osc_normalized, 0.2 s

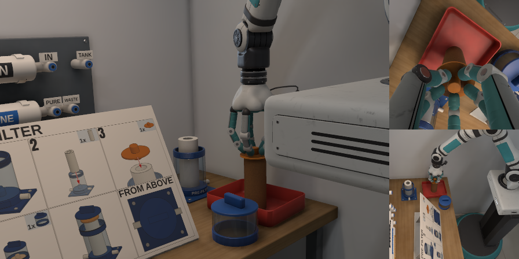R 532 -176 151, 0 0 -100, 27 96 0, 28, tips 0 -21 147, 22 -7 147, 14 19 147, -13 18 147, -21 -7 147. Camera -153 575 403, 75 -63 -20, -65 -76 -4

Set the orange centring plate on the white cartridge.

[0.000, 0.000, 0.000, 0.000, 0.000, 0.000, 0.86, 0.000, 0.009, 0.003, -0.035, 0.017, 0.004, -0.027, -0.036, 0.003, 0.021, -0.032, 0.004, 0.035, 0.011, 0.003]
